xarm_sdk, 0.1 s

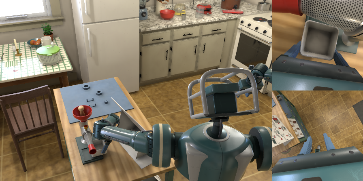R 437 -235 464, 42 6 -91, 15 -99 0, 40. L 435 556 56, -17 39 -90, 91 40 1, 98. Base. Camera -763 275 1248, 84 4 -54, 5 -100 0
right.set_servo_cartesian([436.8, -235.4, 463.6, -179.9, -25.0, 8.4])
right.set_gripper_position(308)
left.set_servo_cartesian([434.9, 555.9, 55.6, 179.6, -25.3, 114.0])
left.set_gripper_position(754)
base.move(0.0, 0.0, 0.0)

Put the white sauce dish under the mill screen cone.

right.set_servo_cartesian([436.6, -235.5, 463.8, -179.8, -25.0, 8.4])
left.set_servo_cartesian([424.4, 578.9, 56.6, 179.6, -25.4, 114.0])
left.set_gripper_position(677)
base.move(0.0, -0.2, 0.0)
